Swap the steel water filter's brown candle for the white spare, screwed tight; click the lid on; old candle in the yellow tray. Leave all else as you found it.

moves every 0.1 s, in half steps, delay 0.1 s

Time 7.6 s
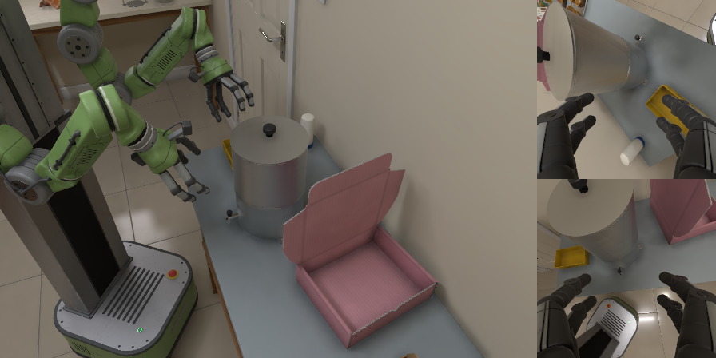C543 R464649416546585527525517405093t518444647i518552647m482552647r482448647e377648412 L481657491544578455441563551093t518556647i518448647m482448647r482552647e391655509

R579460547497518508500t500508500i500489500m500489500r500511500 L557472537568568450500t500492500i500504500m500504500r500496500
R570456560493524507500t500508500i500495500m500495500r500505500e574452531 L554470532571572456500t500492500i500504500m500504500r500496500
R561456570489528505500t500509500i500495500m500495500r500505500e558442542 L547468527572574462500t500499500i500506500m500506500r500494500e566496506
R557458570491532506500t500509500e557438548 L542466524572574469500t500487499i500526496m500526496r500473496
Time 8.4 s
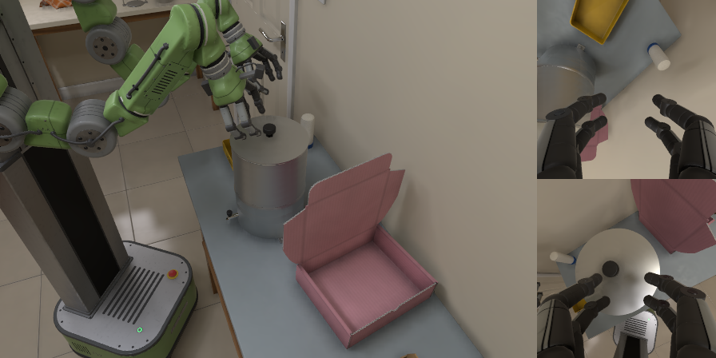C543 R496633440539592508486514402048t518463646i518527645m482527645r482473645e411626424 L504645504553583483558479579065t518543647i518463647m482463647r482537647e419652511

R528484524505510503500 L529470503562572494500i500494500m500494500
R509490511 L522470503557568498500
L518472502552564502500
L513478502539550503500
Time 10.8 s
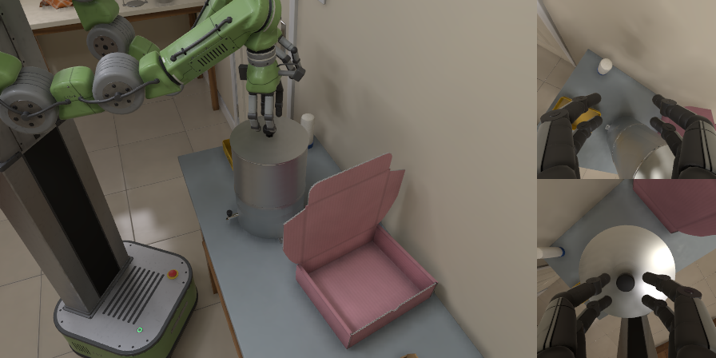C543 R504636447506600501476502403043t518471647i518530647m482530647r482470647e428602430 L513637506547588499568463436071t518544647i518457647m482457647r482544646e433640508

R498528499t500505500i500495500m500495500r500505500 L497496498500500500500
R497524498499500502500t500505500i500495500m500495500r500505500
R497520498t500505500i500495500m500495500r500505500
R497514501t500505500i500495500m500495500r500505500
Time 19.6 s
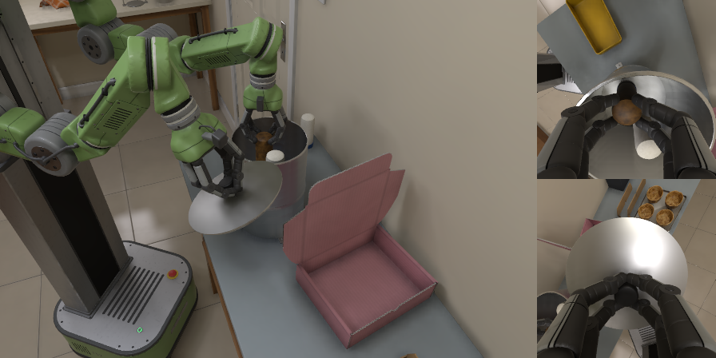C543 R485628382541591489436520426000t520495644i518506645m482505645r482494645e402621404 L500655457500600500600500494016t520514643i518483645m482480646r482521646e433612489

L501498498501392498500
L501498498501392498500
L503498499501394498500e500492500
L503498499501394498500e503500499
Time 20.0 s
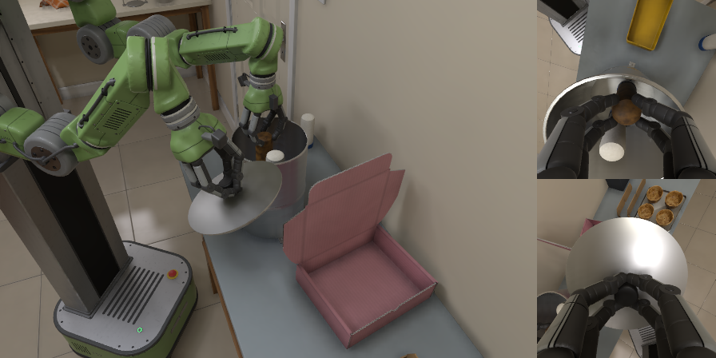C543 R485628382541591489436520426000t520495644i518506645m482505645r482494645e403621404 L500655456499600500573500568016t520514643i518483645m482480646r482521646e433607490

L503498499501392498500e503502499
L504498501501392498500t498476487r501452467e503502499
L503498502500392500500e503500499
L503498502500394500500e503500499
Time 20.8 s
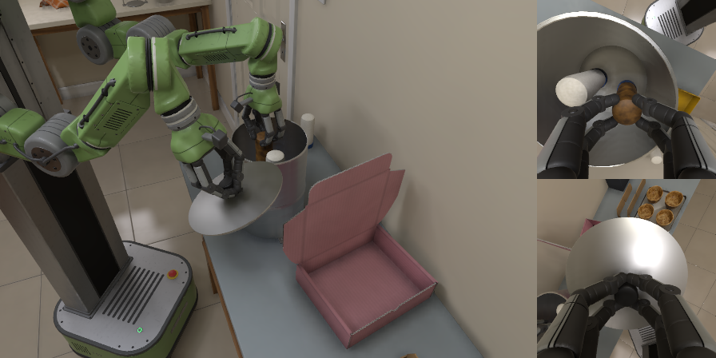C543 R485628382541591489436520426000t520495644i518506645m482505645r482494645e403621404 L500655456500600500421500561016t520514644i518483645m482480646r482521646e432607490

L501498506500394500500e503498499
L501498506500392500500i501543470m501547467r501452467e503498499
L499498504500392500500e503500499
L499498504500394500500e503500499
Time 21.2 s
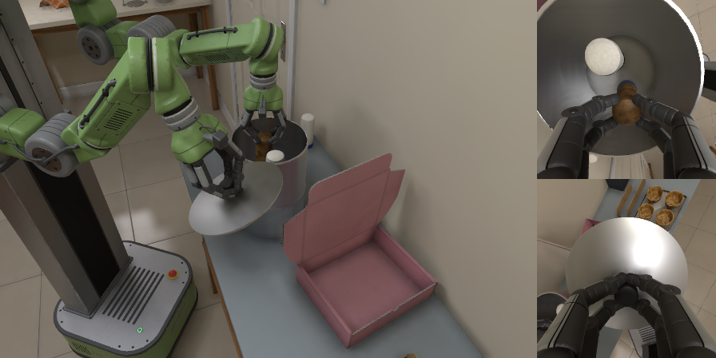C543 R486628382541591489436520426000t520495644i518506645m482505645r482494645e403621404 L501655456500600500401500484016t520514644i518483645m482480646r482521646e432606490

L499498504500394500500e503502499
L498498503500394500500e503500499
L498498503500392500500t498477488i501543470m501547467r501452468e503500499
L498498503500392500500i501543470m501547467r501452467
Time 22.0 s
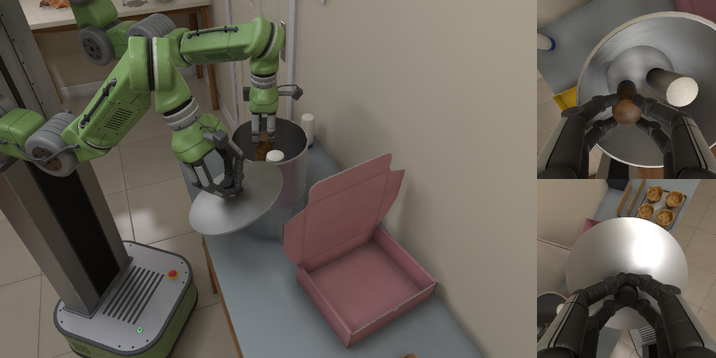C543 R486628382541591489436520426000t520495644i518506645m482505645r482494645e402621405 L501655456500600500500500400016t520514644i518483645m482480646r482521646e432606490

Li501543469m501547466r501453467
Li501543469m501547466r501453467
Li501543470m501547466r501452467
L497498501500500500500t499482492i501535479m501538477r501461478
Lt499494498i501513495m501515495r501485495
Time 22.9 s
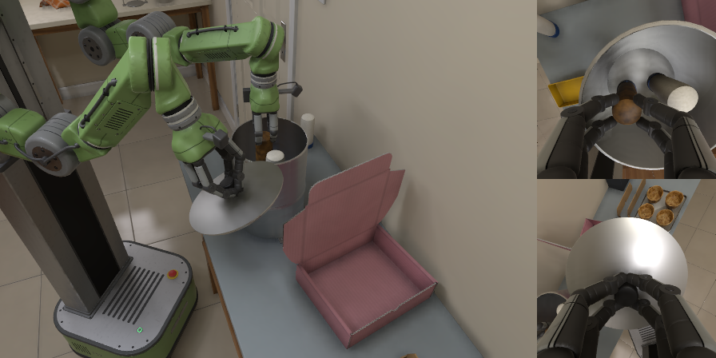C543 R486628382541591489436520426000t520495644i518506645m482505645r482494645e402621405 L501655456500600500510500401019t520516644i518482646m482478646r482523646e432604490

L497486501498530499500r500501500
L497486501500556500500t500501500
L498490503500578500500t499504501i500497500m500499500
L499494502500594500500t499505502i500497501
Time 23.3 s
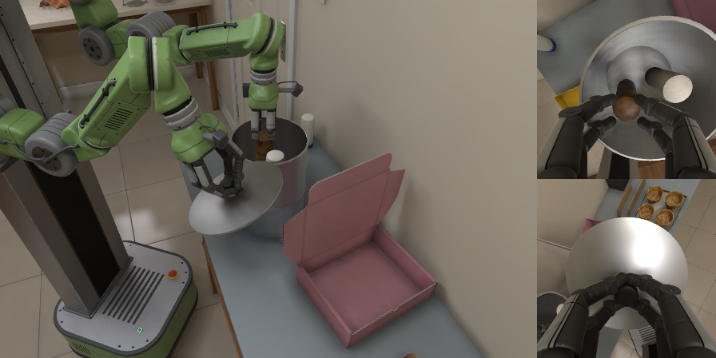C543 R485628382541591489436520426000t520495644i518506645m482505645r482494645e402621405 L501652456500600500478500402022t520518644i518480646m482478646r482524646e433604490

L499498502500604500500t499505502i500497501m500498501
L497498501500610500500i500498501
L496500502500610500500t500502500i500498500
L496500502500610500500
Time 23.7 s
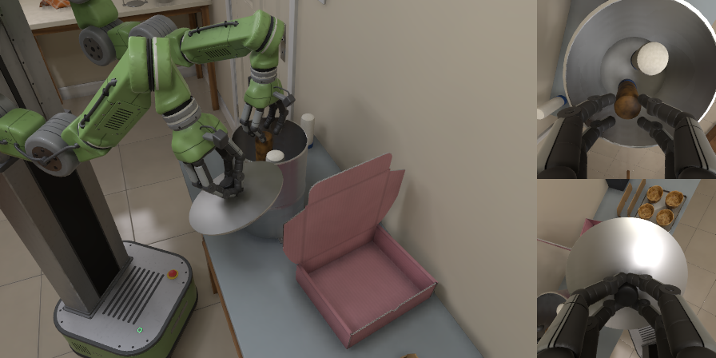C543 R486628382541591489436520426000t520495644i518506645m482505645r482494645e402621405 L501652456500600500421500439030t519523646i518477647m482476647r482524646e433607489

L499498502500610500500t500501500i500499500
L499498502500610500500e504504501
L497500501500608500500
L497500501500610500500e504502498
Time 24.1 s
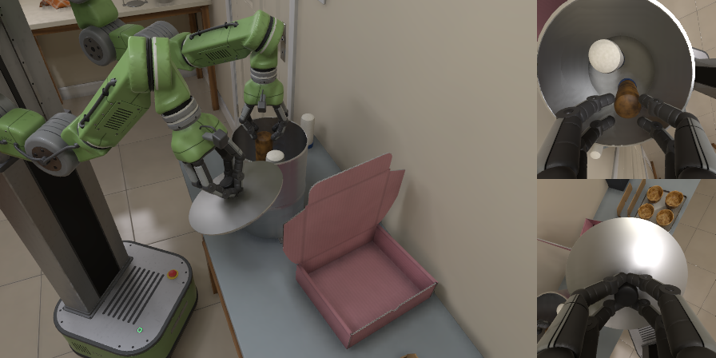C543 R486628382541591489436520426000t520495644i518506645m482505645r482494645e402620405 L501652456500600500402500518033t519524646i518476646m482475647r482524646e434610489

L497498501500610500500e504498498
L498498503500610500500e504496498
L496500502500610500500e504500498
L497498501500610500500e504500498
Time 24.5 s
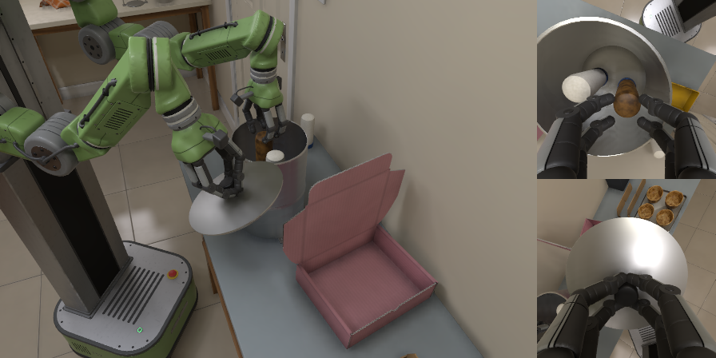C543 R486628382541591489436520426000t520495644i518506645m482505645r482494645e402620405 L501652456500600500447500585033t519524646i518475647m482475647r482524646e434610489

L497498501500610500500e504498498
L497498501500610500500e504498498
L497500501500608500500e504500498
L497498501500610500500
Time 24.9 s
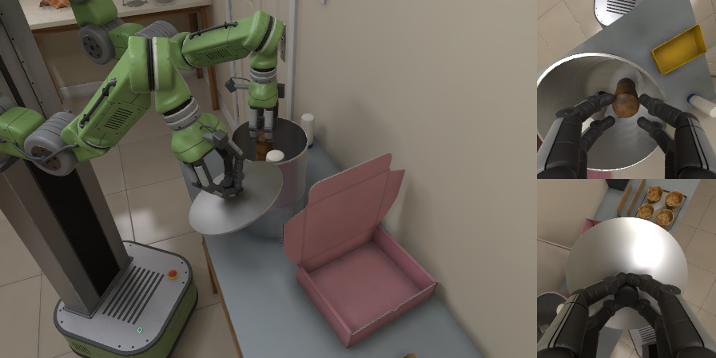C543 R486628382541591489436520426000t520495644i518506645m482505645r482494645e402620405 L501652456500600500528500596033t519524646i518475647m482475647r482524646e434610489

L499498502500610500500e505502496
L499498502500610500500e504498498
L496500502500608500500e501498498
L496500502500610500500e501502498
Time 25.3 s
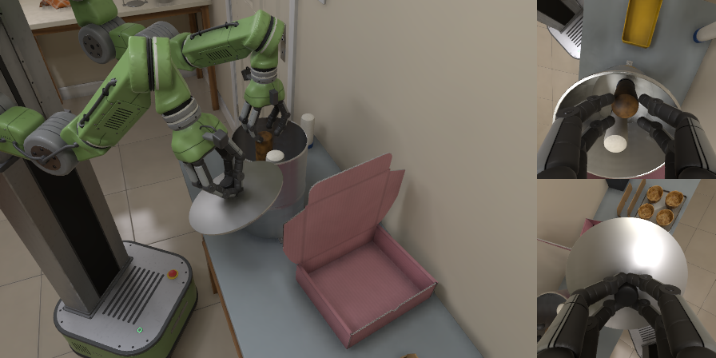C543 R486628382541591489436520426000t520495644i518506645m482505645r482494645e402620405 L501652456500600500594500535033t519524646i518475647m482475647r482524646e434610489

L497498501500610500500e504502498
L497498501500610500500e502500497
L497498501498610499500e501498498
L497498501498610499500
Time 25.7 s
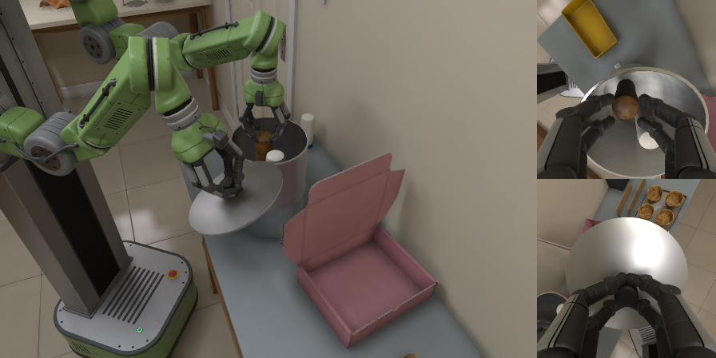C543 R486628382541591489436520426000t520495644i518506645m482505645r482494645e402620405 L501652456500600500593501463033t519524646i518475647m482475647r482524646e434610489

L498500503501608498500
L499506502500600500500
L497512501500588500500
L497514501500566500500
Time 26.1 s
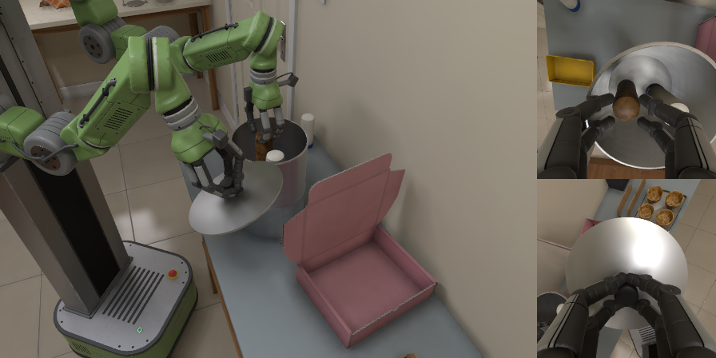C543 R485628382541591489436520426000t520495644i518506645m482505645r482494645e402620405 L501653456500600500530500405033t519524646i518475647m482475647r482524646e435615489

L497512501500542500500
L498506503498520499500
Lm500499500
L498500503500500500500
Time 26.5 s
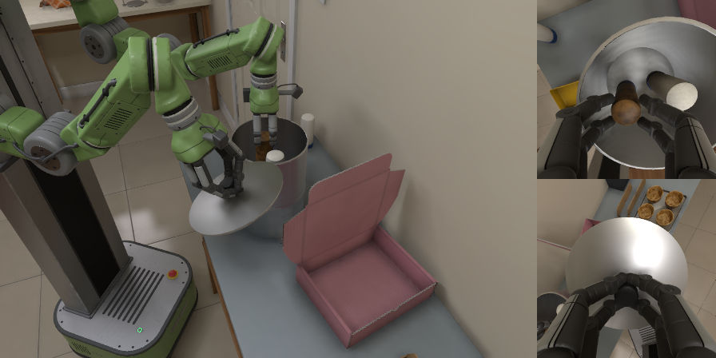C543 R486628382541591489436520426000t520495644i518506645m482505645r482494645e402620405 L501655456500600500503500400033t519524646i518475647m482477647r482524646e435618489

Lm500498500
Lm500497500
Lt500498500i500503500m500499500r500498500
Lt500492500i500508500r500493500
Lt500499500i500503500m500502500r500498500
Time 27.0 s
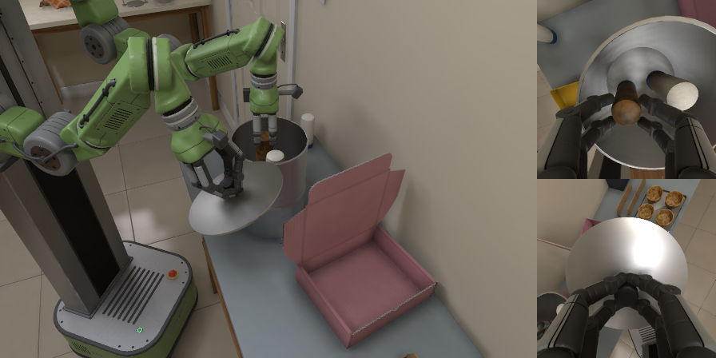C543 R485628382541591489436520426000t520495644i518506645m482505645r482494645e402620405 L501655456500600500503500400032t519524646i518476647m482477646r482524646e435618488

Lt500493497i500512496m500514496r500487496
Lt500486493i500523489m500527489r500475489
Lt500478490i500531483m500535483r500466483
L499498502500496500500t500484493i500523489m500528487r500471487
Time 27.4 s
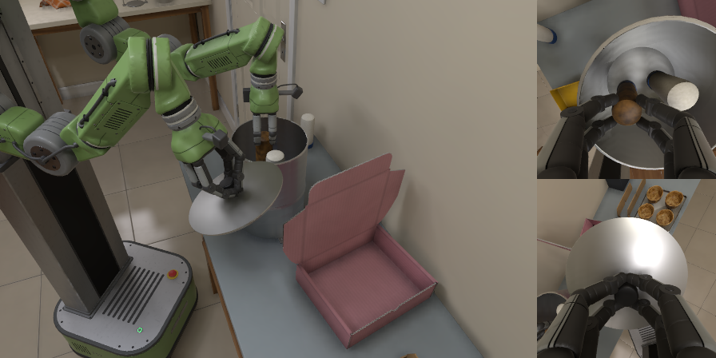C543 R485628382541591489436520426000t520495644i518506645m482505645r482494645e402620405 L501655456500600500503500400021t519519645i518483645m482480646r482522646e435618488

L497498501500476500500i500524488m500528487
L497498501499452497500t499485494
L497498501499424497500t499484493i500527486m500530485r500469485
L497498501500406500500t499483492i500528485m500532484r500467484
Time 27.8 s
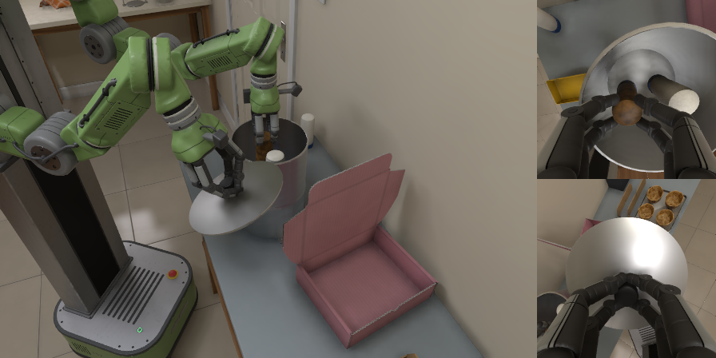C543 R486628382541591489436520426000t520495644i518506645m482505645r482494645e402620405 L501655456500600500522500402018t519517644i518483645m482480646r482522646e435617489

L500498500500398500500
L500498500500396500500
L500498500501396498500e501490498
L500498500501396498500
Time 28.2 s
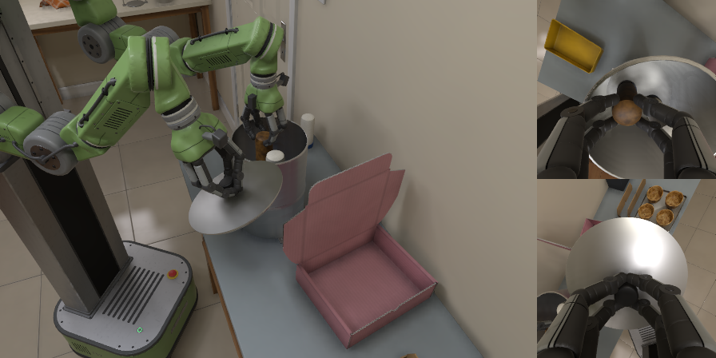C543 R485628382541591489436520426000t520495644i518506645m482505645r482494645e402620405 L501655457499600500588501452018t519516644i518483645m482480646r482521646e434612489

L501498498500396500500
L501498498500396500500
L503498499501396498500
L503498499501396498500
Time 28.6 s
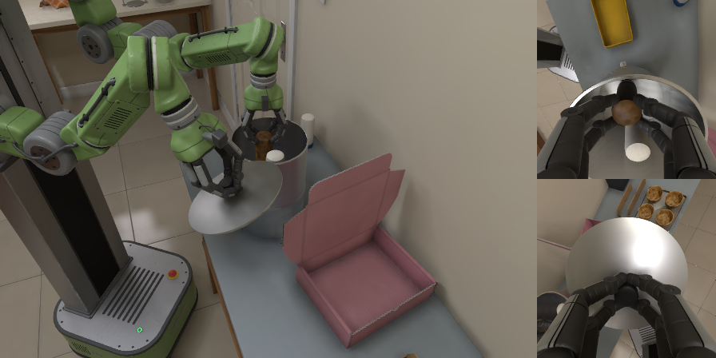C543 R485628382541591489436520426000t520495644i518506645m482505645r482494645e402620405 L500655457499600500596501528018t519516644i518483645m482480646r482521646e433608490

L503498499501396498500e500492500
L503498499501396498500e503502499
L504498501500396500500
Re500498500 L503498502500396500500e503498499
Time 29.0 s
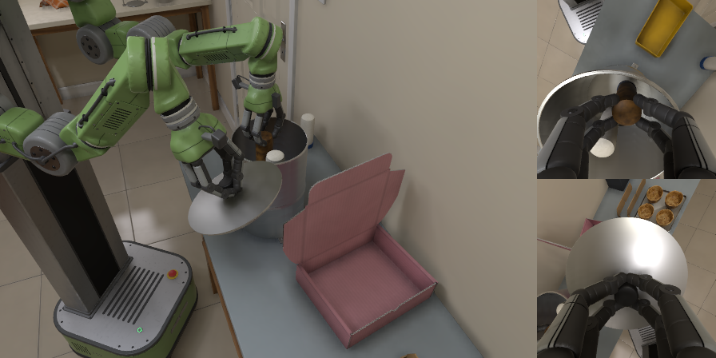C543 R485628382541591489436520426000t520495644i518506645m482505645r482494645e402620404 L500655456500600500556500583018t519516644i518483645m482480646r482521646e433607490

L503498502501396498500
L503498502501396498500
L505498503500396500500
L504498505500396500500
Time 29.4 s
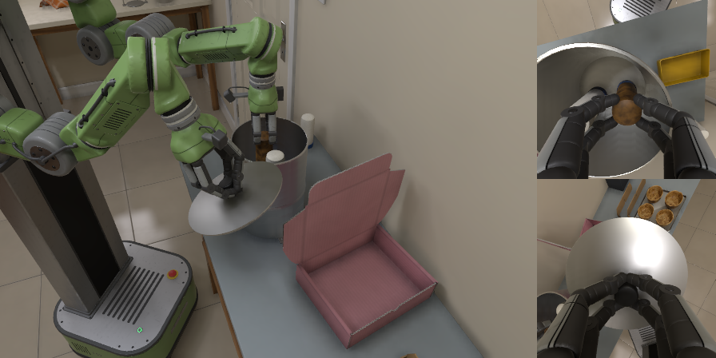C543 R485628382541591489436520426000t520495644i518506645m482505645r482494645e402620405 L500655456500600500480500598018t519516644i518483645m482480646r482521646e432605490

L504498505500396500500
L504498505500396500500
L501498506500396500500
L501498506500396500500
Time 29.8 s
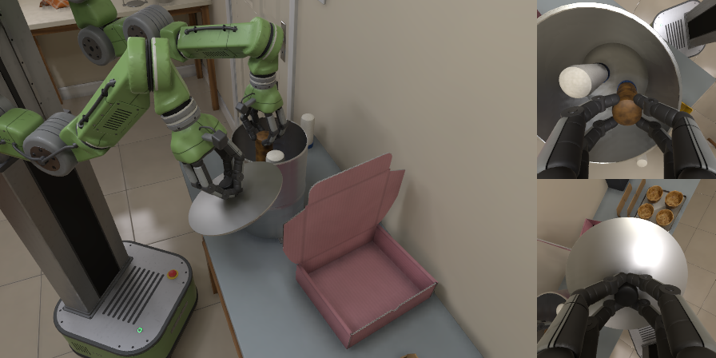C543 R485628382541591489436520426000t520495644i518506645m482505645r482494645e402620405 L500655456500600500416500554017t519516644i518483645m482481645r482522646e432600490

L501498506500396500500
L501498506500396500500
L499498504500396500500
L499498504500396500500
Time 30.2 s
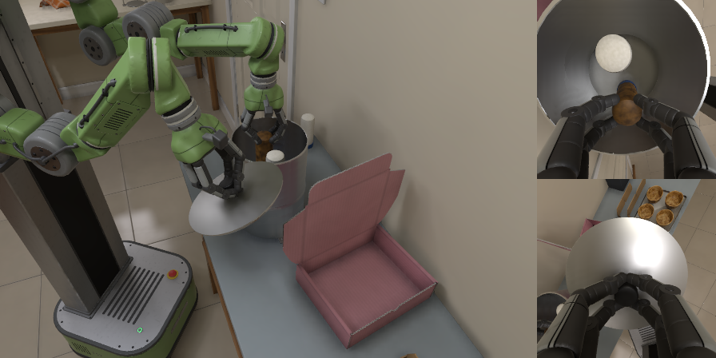C543 R485628382541591489436520426000t520495644i518506645m482505645r482494645e402620405 L501655456500600500402500478017t519516644i518483645m482481645r482522646e432598490

L499496504500396500500
L498496503500398500500
L498494503498396499500
L498492503499398497500
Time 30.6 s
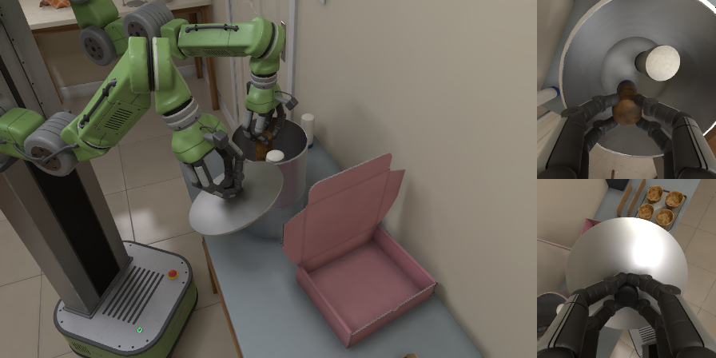C543 R486628382541591489436520426000t520495644i518506645m482505645r482494645e402620405 L501655456499600500447500415017t519516644i518483645m482481646r482522646e432598490

L498492503500416500500
L499492502500438500500
L499490502499466497500
L497490501499488497500
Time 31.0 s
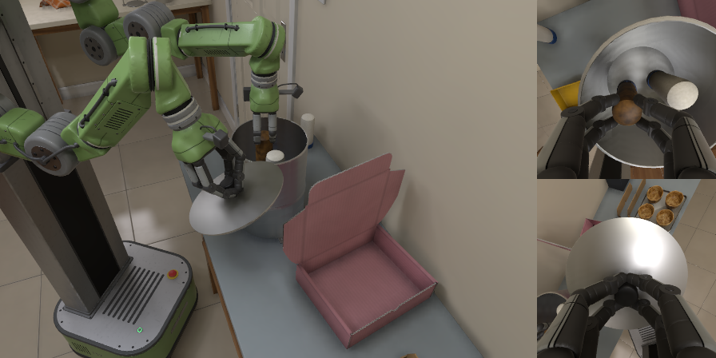C543 R486628382541591489436520426000t520495644i518506645m482505645r482494645e402620405 L501655456499600500507500400017t519516644i518483645m482480646r482521646e432598490

hold
hold
Re503498499 L499494502i500528486r500468485e507510497
Re503496499 L497496501t499489496i500520491m500524490r500475490e507516497
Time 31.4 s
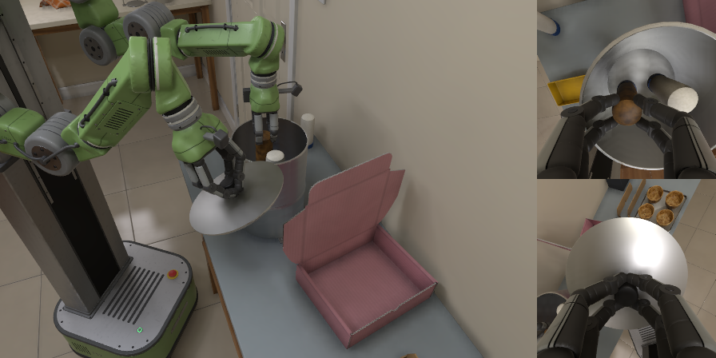C543 R486628382541591489436520426000t520495644i518506645m482505645r482494645e402620405 L501655456500600500513500401017t519516644i518483645m482480646r482521646e431599490

Re503496499 L497494501t499500500i500505498m500508497r500490497e507510497
L497492501500504500500t499507502i500494501m500497500r500502500
L497488501500514500500t499508502i500492502m500495501r500503501
L497484501500530500500t499508502i500491502m500495501r500503501
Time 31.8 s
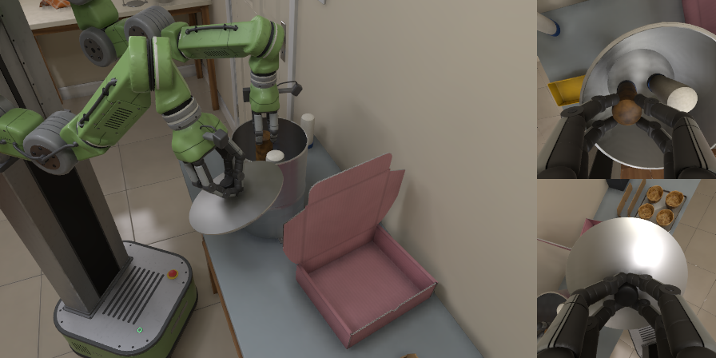C543 R486628382541591489436520426000t520495644i518506645m482505645r482494645e402620405 L501654456500600500512500401021t519518645i518482645m482479646r482522646e432601490

L496488502500556500500t500504501i500495501
L498492503500578500500t500501500i500499500m500499500r500501500
L499496502500594500500t500499500
L499498502500606500500
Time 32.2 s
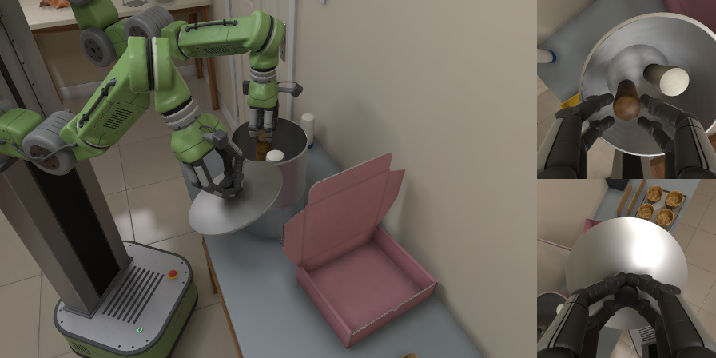C543 R485628382541591489436520426000t520495644i518506645m482505645r482494645e402620405 L501652456500600500472500404035t518525647i518475647m482475647r482525647e432601490

L497502501500610500500
L497500501500610500500
L496498502500610500500
L496498502500610500500
